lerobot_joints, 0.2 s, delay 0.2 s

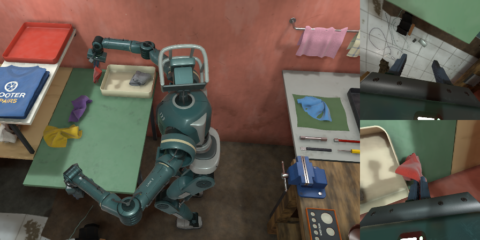R joints 90 49 -89 45 86 -72 -96, 630 -510 945, 31 -8 -95, 95 5 31, 5. L joints 105 66 -106 99 95 -86 -48, 458 361 942, 0 0 -100, -98 -18 0, 66. Torso joints 363. Base. Camera -42 918 2274, 6 -61 -79, -100 -8 -1
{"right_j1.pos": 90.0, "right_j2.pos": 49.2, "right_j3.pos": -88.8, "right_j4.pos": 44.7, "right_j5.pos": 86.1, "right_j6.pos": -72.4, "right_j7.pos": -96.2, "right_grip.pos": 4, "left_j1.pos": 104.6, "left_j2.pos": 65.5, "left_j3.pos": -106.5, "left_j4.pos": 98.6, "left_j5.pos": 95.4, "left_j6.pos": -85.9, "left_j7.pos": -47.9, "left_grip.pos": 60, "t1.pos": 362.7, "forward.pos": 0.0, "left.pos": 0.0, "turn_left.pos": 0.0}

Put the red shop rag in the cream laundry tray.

{"right_j1.pos": 88.9, "right_j2.pos": 58.7, "right_j3.pos": -88.5, "right_j4.pos": 60.1, "right_j5.pos": 84.2, "right_j6.pos": -70.9, "right_j7.pos": -89.9, "right_grip.pos": 0, "left_j1.pos": 104.6, "left_j2.pos": 65.5, "left_j3.pos": -106.5, "left_j4.pos": 98.6, "left_j5.pos": 95.4, "left_j6.pos": -85.9, "left_j7.pos": -47.9, "left_grip.pos": 60, "t1.pos": 362.7, "forward.pos": 0.1, "left.pos": 0.0, "turn_left.pos": 0.0}
